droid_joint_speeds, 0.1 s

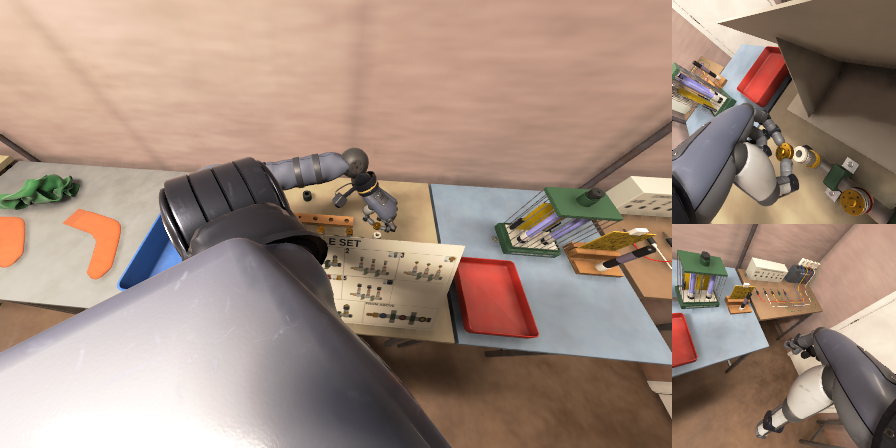R joints -2 119 21 113 104 -62 35, 476 -355 537, 0 0 -100, 100 0 0, 96, tips 15 -12 123, 21 106 124, 4 106 125, -13 107 122, -28 104 102. L joints -7 54 -6 114 78 -66 -47, 390 285 147, 0 0 -100, -43 90 0, 10, tips 17 -29 106, 18 -63 108, 7 -45 65, -10 -42 57, -22 -41 52. Torso joints 887. Base. Head 57 58. Camera 89 57 734, 29 44 -85, 83 -55 0

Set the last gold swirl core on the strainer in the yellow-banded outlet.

[-0.01, 0.00, 0.00, -0.01, 0.00, 0.00, -0.01, 0.00, 0.000, 0.000, 0.000, 0.000, 0.000, 0.000, 0.000, 0.000, 0.000, 0.000, 0.000, 0.000, 0.000, 0.000, 0.000, 0.03, -0.04, -0.05, -0.04, -0.04, 0.01, -0.02, 1.00, 0.000, 0.000, 0.000, 0.000, 0.000, 0.000, 0.000, 0.000, 0.000, 0.000, 0.000, 0.000, 0.000, 0.000, 0.000, 0.000, 0.000, 0.000, 0.00, 0.00, 0.00]
